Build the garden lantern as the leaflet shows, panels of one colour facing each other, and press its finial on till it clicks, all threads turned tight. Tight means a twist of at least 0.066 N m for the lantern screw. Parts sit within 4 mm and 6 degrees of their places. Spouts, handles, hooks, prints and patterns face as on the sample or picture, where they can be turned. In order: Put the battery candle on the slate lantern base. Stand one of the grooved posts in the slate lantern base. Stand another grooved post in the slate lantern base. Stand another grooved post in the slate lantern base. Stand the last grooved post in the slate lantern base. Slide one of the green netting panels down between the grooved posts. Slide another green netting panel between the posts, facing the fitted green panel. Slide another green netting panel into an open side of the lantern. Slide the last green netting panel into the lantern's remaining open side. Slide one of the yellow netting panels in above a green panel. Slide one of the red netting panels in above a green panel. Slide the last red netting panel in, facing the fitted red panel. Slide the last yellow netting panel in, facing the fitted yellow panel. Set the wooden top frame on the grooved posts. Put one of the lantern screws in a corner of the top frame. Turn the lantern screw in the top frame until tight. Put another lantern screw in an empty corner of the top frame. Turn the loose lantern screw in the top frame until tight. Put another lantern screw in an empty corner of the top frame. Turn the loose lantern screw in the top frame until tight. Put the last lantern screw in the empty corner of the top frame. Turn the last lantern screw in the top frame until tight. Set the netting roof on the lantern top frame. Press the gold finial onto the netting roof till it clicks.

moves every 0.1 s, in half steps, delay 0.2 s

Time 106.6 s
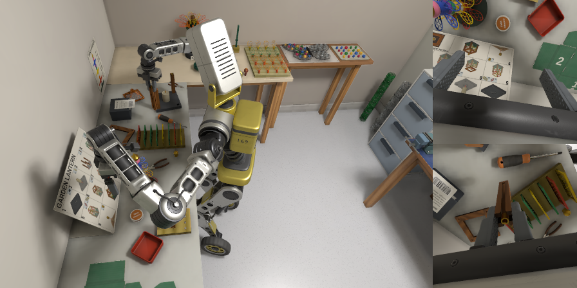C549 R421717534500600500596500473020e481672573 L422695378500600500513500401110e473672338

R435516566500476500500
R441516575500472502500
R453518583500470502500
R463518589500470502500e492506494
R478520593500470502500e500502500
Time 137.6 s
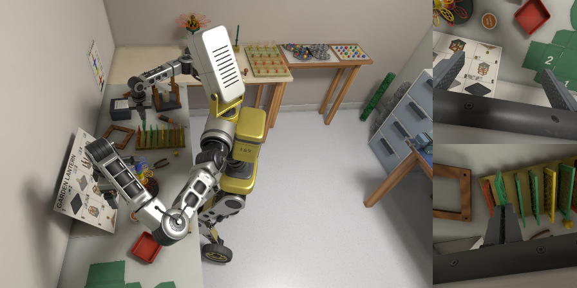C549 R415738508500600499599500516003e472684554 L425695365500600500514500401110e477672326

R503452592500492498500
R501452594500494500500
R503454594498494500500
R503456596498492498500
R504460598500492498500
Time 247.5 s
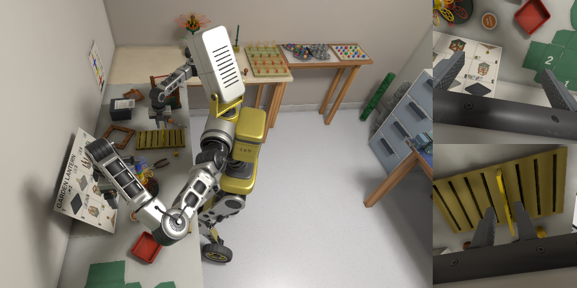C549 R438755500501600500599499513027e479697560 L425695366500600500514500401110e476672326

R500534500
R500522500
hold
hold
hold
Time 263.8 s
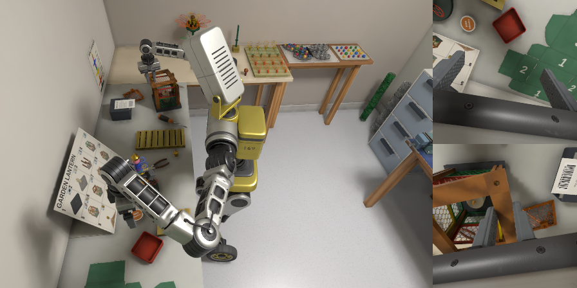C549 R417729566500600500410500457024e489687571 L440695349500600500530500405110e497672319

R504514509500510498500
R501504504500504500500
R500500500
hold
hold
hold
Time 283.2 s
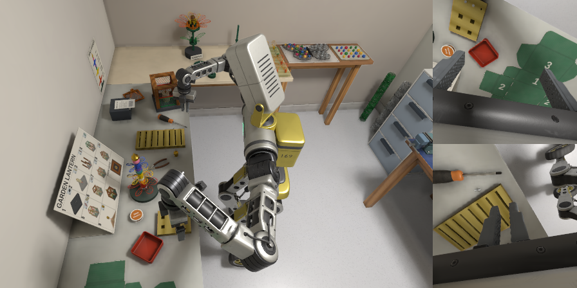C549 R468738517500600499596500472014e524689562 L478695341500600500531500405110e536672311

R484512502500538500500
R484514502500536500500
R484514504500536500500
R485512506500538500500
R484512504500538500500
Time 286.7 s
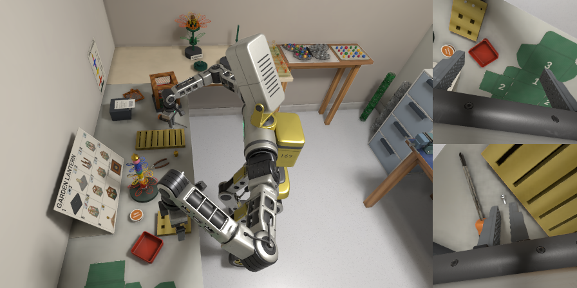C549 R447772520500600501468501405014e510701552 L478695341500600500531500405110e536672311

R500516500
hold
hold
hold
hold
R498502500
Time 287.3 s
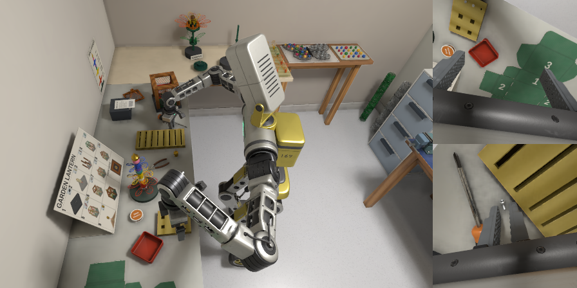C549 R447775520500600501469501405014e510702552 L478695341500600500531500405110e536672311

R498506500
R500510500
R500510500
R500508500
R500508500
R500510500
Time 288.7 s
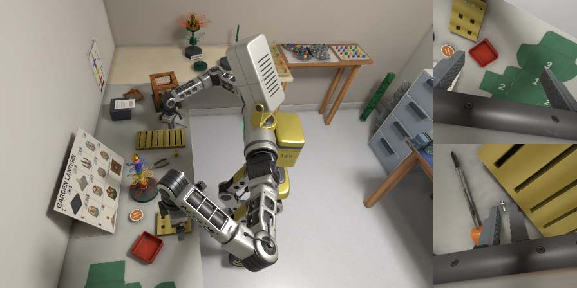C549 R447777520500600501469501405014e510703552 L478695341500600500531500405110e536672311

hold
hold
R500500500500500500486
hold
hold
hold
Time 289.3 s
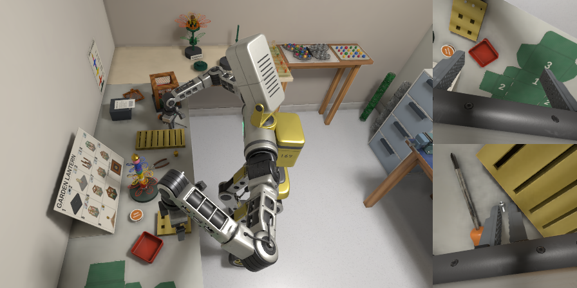C549 R447777520500600500469500405002e510703552 L478695341500600500531500405110e536672311

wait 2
R500498502500496498500
R498498502500492498500
R498498500500490500500
R498500500500490500500
R500500502500490500500
R500500502500490500500
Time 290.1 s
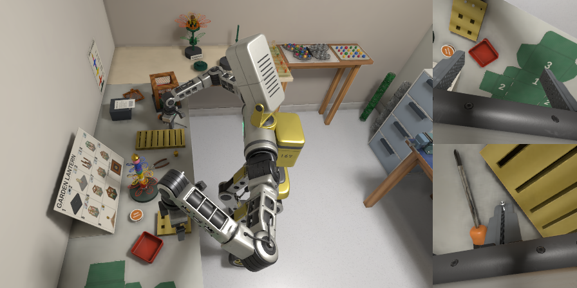C549 R447776520500600500474500403002e510703552 L478695341500600500531500405110e536672311

R498498502500492500500
R498500502500492500500
R500500500500490500500
R500500502500490500500
R500500502500490500500
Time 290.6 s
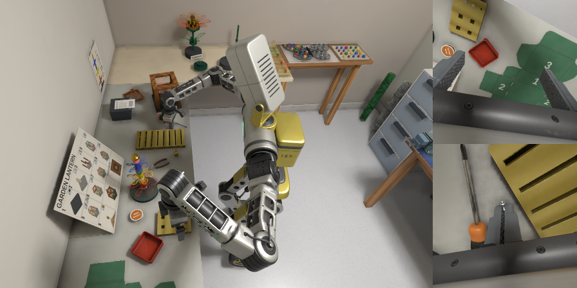C549 R447776521501600500483500402002e510703552 L478695341500600500531500405110e536672311

R498500502500492500500
R498500502500492500500
R500500500500490500500
R500500500500490500500
R500502502500492500500
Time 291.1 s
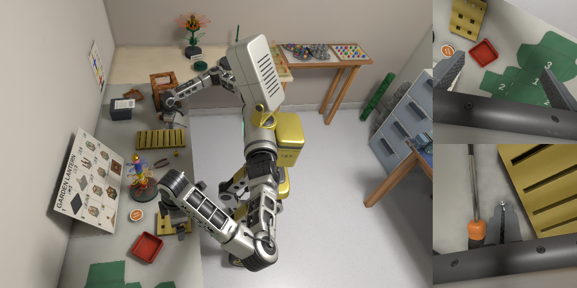C549 R447776521501600500491500400002e510703552 L478695341500600500531500405110e536672311

hold
hold
hold
R500500500500500500515
hold
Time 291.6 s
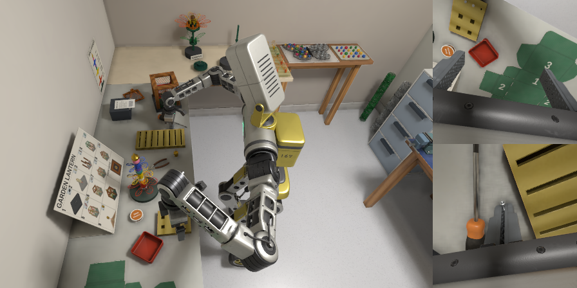C549 R447777522501600500496500400003e510703552 L478695340500600500531500405110e536672311

hold
hold
hold
hold
R508498498500500502500
R518498498501500504500
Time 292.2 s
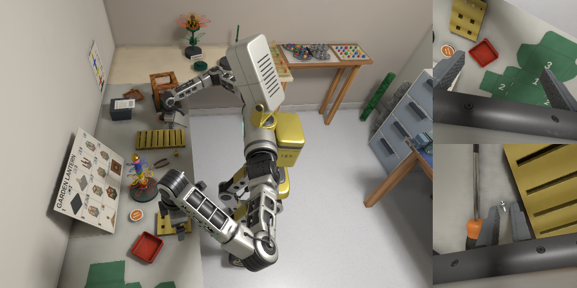C549 R447777522501600500496500400017e510703552 L478695341500600500531500405110e536672311

R522498499501498504500
R520498499501498504500
hold
hold
R500500500
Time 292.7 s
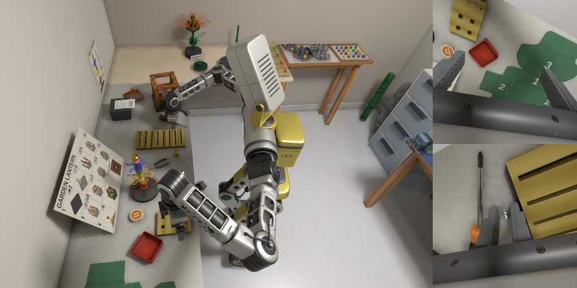C549 R451776521497600500497500400017e514702555 L478695341500600500531500405110e536672311

hold
R500500500500500500489
hold
hold
hold
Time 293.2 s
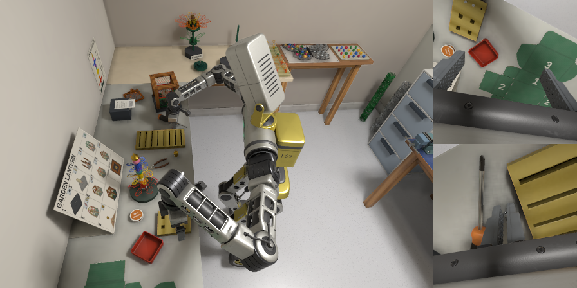C549 R451776521497600500497500400007e514702555 L478695341500600500531500405110e536672311

R500500500500500500497
R500500500500500500504
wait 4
R500482502
R500462502
R497452507501492494500
R494452510499482486500
R491454512500476482500
R490458519503472479500
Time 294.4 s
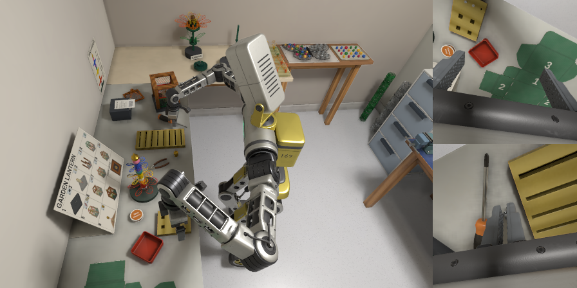C549 R451767523502600500503500400007e513699555 L478695341500600500531500405110e536672311

R490462521503470477500
R490464521505470476500e463480474
R490466521507468478500
R488468521508468480500
R489470523508470480500
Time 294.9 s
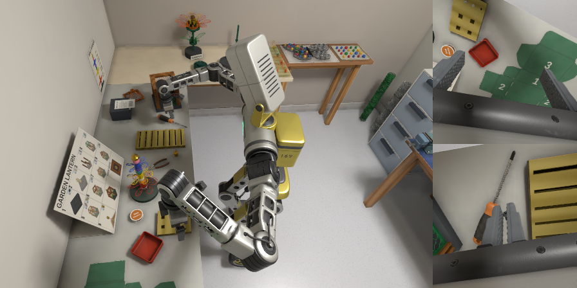C549 R448756528522597507531500405007e504695548 L478695341499600500531500405110e536672311

R489470523510470479500
R489470523512470481500
R487470524512470483500
R487470524512470483500
R485470524514470482500e472476465
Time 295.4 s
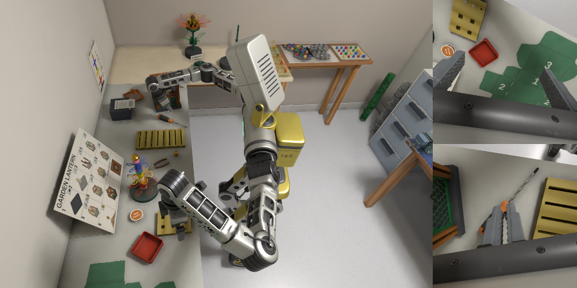C549 R445749534534591522554500416007e495691540 L478695340500600500531500405110e536672311

R485470524516470482500e476470467
R485470524515470484500
R485472524515470486500
R483472526518468488500
R481470525520468487500
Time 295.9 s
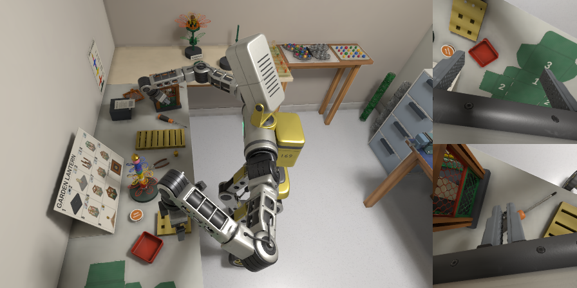C549 R441741540539581544575500434007e489686532 L478695340500600500531500405110e536672311

R481472525520470487500
R481472525520470489500
R481474525521470491500
R481474523521470491500
R481474523521470493500
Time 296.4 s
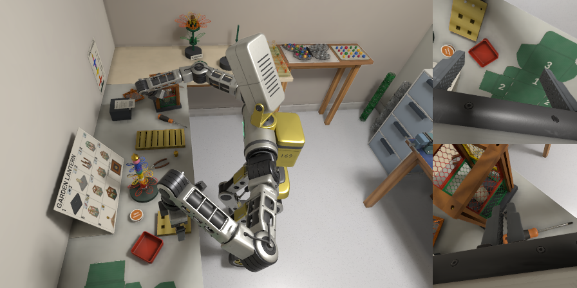C549 R436733547531567568591500459007e488683529 L478695341500600500531500405110e536672311

R479476523521470495500
R479478523521470495500
R479478523522470497500e509480510
R479480523522470497500
R478482521522470499500
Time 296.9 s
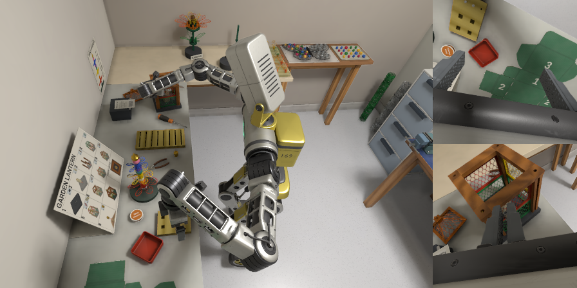C549 R431726553512550586599500486007e489679531 L478695341500600500531500405110e536672311

R478486519523470501500
R478494519521470501500
R477502518521472501500
R483516514515478503500
R490528509509486502500
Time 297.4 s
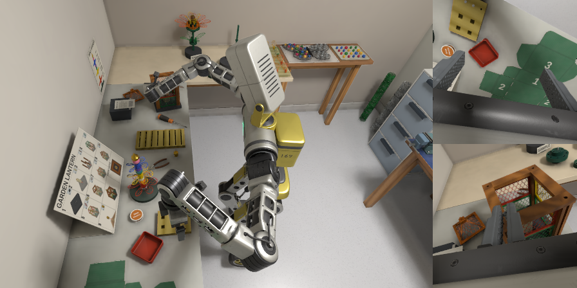C549 R425723559486531594599500514007e492677535 L478695340500600500531500405110e536672311

R497522503504494501500
R498508500
hold
hold
hold
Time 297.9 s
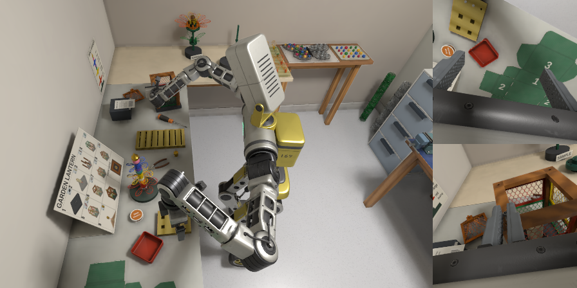C549 R423727560478525594597500523007e492680536 L478695341500600500531500405110e536672311

R500504498
R500506498500498500500
R500510498
R500510500
R500510500
R500508500
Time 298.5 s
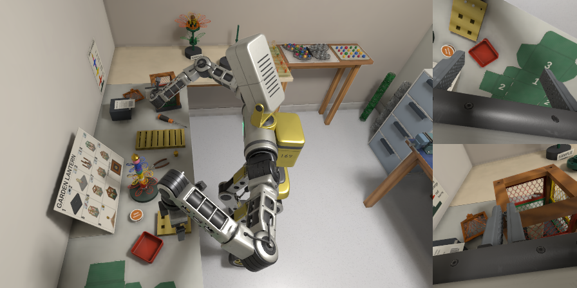C549 R422729560477525594597500524007e492681536 L478695341500600500531500405110e536672311

R500506500
hold
hold
hold
R500500500500500500511
hold
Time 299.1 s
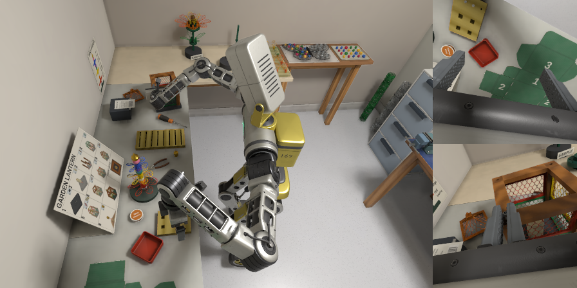C549 R422730560477525594597500524007e492681535 L478695341500600500531500405110e536672311

hold
hold
hold
hold
R500476500
R506456499498500500500
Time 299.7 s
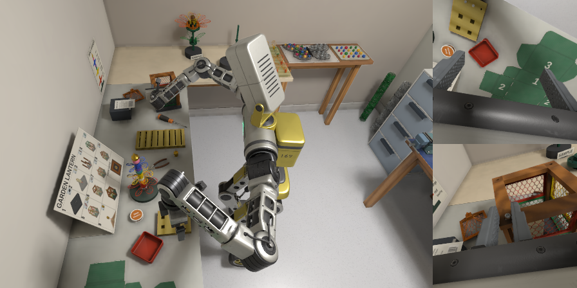C549 R422730560477525594597500524018e492681535 L478695341500600500531500405110e536672311

R531460499487498497500
R559478499476496493500
R576500499467494491500
R578516499467494491500
R565522497472496492500
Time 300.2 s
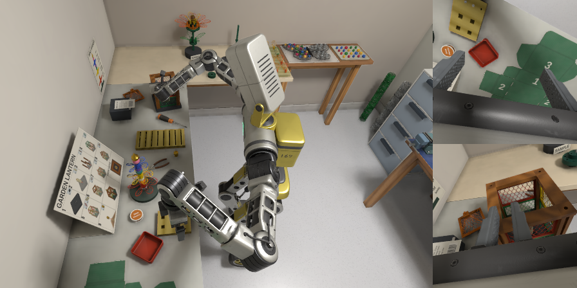C549 R435724559475543587596500527018e503674547 L478695341500600500531500405110e536672311

R547516498480498494500
R524508499489498496500
hold
hold
hold
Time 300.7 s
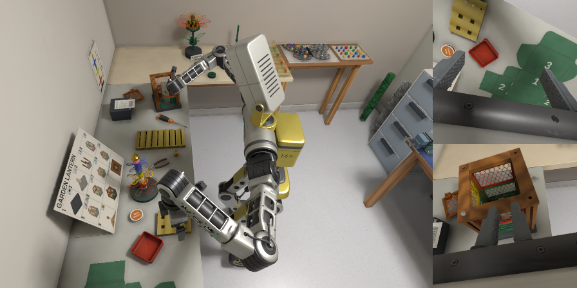C549 R444726559475555580595501530018e514675555 L478695341500600500531500405110e536672311

R500502500 B500500504
B500500515
B500500531
R497498497 L502500498 B500500547
B500500559
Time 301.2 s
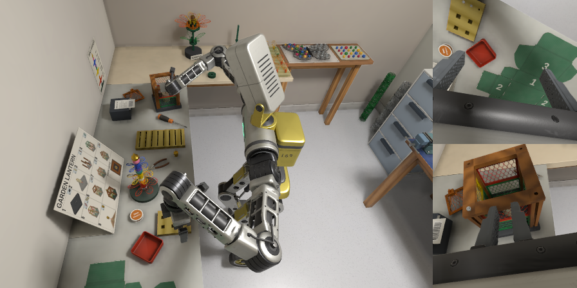C549 R436727551470555578593500536018e508675553 L484695335500600500537500407110e542672309

L502500498 B500500566
R500500498 B500500569
B500500567
B500500561
B500500550
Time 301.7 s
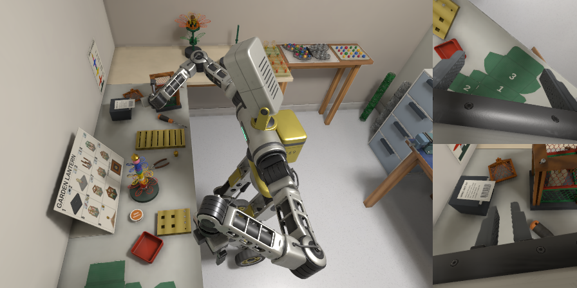C549 R414726519453554570583500555018e482675535 L510695320499600500557501418110e573672308

B500500537
R501502504 L498500502 B500500521
hold
R501500504
L498500500
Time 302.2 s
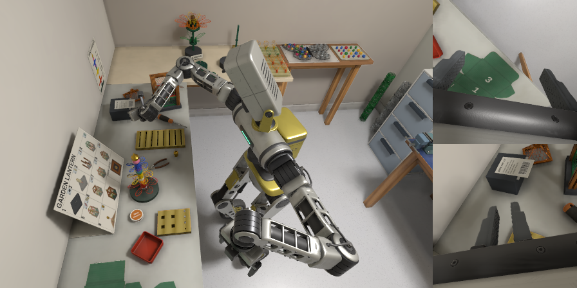C549 R405726501445554564576500565018e471675525 L524695314499600500566501425110e589672310

hold
R500500500
hold
hold
R503500514495498495500
R509498529490498490500
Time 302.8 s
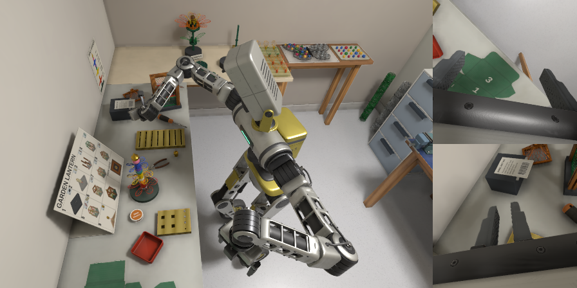C549 R405726502445554564576500565018e471675525 L523695314499600500566500425110e588672310

R513496546482496486500
R515496558477496481500
R519496565477494479500
R520494567476494477500
R520494569474494477500
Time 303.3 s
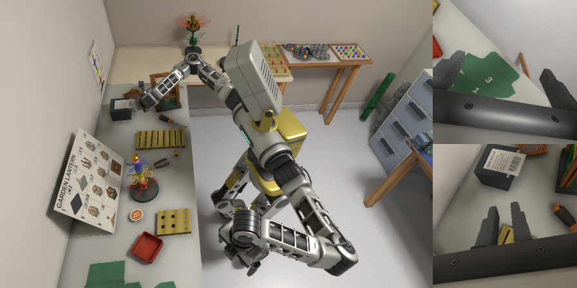C549 R409725514452571551574500568018e483677539 L523695314499600500566500425110e588672310

R520492569474496477500
R520494569476496477500
R520494567476494475500
R522494567476494475500
R522494567478494476500
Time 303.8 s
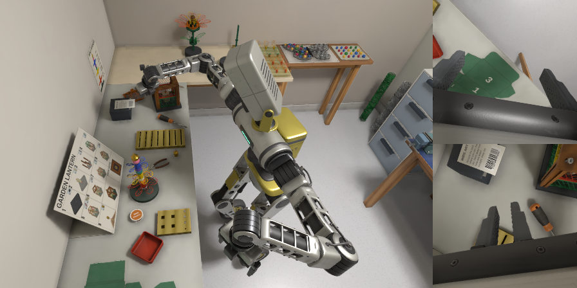C549 R414724533469590530570501571018e495683549 L523695314499600500566500425110e588672310

R522496567478494474500
R522498567478494474500
R521504565478494476500
R520512561481494478500
R515520548486496483500
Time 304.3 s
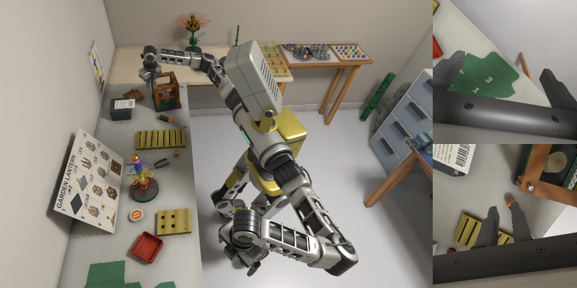C549 R420723551490599508566501575018e496683550 L523695314499600500566500425110e588672310

R509524531491498488500
R506516515
hold
hold
hold
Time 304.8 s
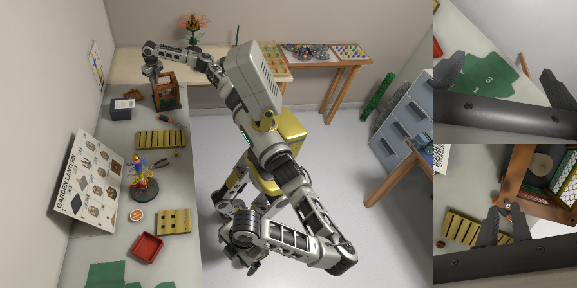C549 R422727559500600500565500576018e493682548 L523695314499600500566500425110e588672310

R500502500500506500504
R500502500500514500500
R500502500500518500500
R500502500500518500500
R500502500500518500500
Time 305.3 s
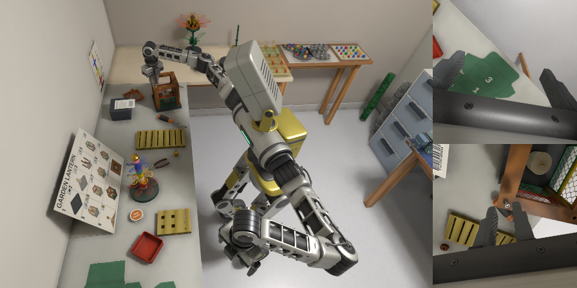C549 R422728559500600500571500570022e493682548 L523695314499600500566500425110e588672310

R500500500500518500500
R498500500500520500500
R500502500500520500500
R500502500500518500500
R500502502500518500500
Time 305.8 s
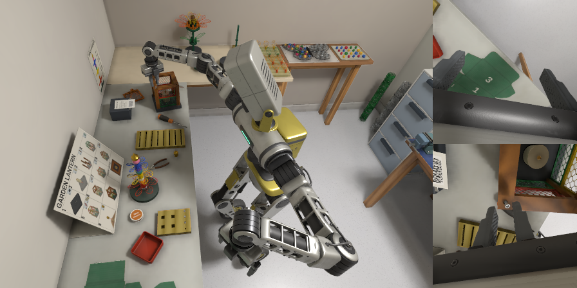C549 R422728559500600500583500555022e493682548 L523695314499600500566500425110e588672310

R500502502500518500500
R500502500500518500500
R500502500502520500500
R500500500500520500500
R500500500500518500500
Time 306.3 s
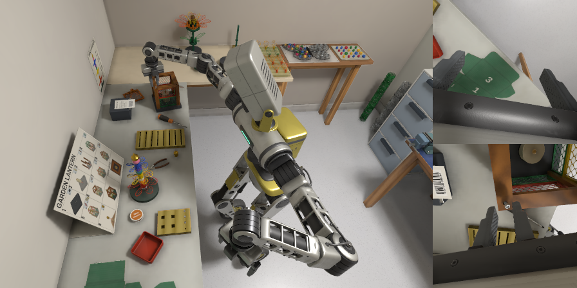C549 R422728559500600500592500539022e493683548 L523695314499600500566500425110e588672310

R500502500500518500500
R500502500500518500500
R500500500500518500500
R500500500500520500500
R500502500500520500500
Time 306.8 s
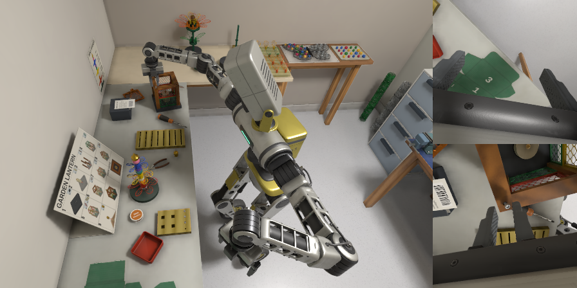C549 R422729559500600500597500525022e493683548 L523695314499600500566500425110e588672310

R500502500500518500500
R500502502500518498500e499494496
R500502502500518498500
R498500500500518500500
R500502500500520500500
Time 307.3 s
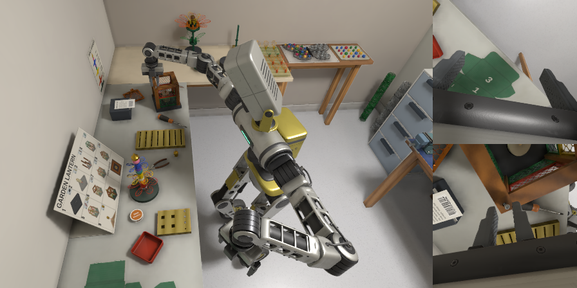C549 R422729559500600500600500507022e493682548 L523695314499600500566500425110e588672310

R500502500500520500500
R500502500500518500500
R500502500500518500500
R500502500500518500500
R500502500500518500500
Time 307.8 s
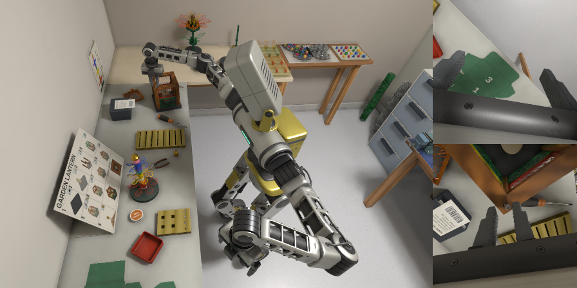C549 R422730559500600500599500489022e493682548 L523695314499600500566500425110e588672310

R500502500500516500500
R500502500500514500500
R500502500500512500500
R500504500500512500500
R500510502500510500500
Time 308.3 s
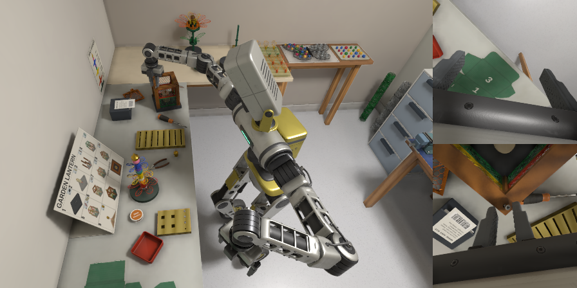C549 R422730559500600500597500475022e493682548 L523695314499600500566500425110e588672310

R500514502500506500500
R500510500500504500500
hold
hold
hold
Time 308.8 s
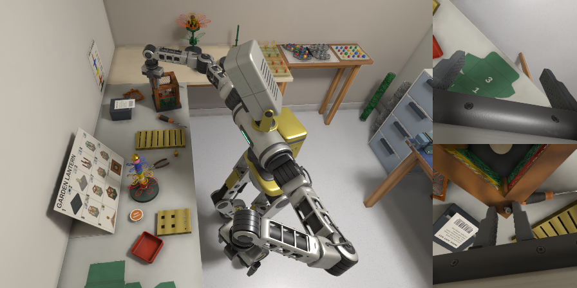C549 R422732559500600500595500469022e493683548 L523695314499600500566500425110e588672310

R500500500500500500484
hold
hold
hold
R500500500500500500497
R500500500500500500504
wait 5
R500504500
R500506500
R500508500
R500510500
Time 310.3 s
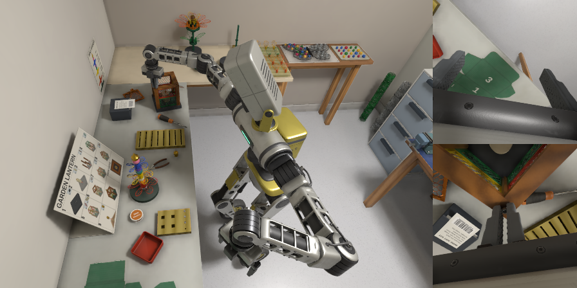C549 R422732559500600500595500469007e493683548 L524695314499600500566500425110e588672310

R500502500
R500502502
hold
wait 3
R500502502500544500500
R500502502500590500500
